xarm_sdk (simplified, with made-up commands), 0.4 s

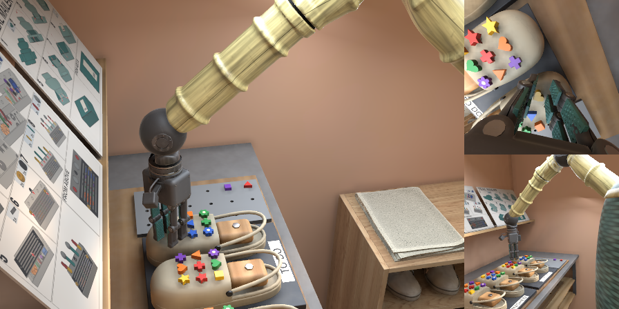R 831 -223 119, 0 1 -100, 84 -55 -1, 25. Camera 657 692 870, 4 -85 -52, -100 -5 0
arm.set_servo_cartesian([830.8, -222.8, 119.2, -179.6, -0.2, 56.7])
arm.set_gripper_position(190)

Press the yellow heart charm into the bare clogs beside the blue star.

arm.set_servo_cartesian([831.0, -223.0, 128.8, -179.7, -0.2, 56.7])
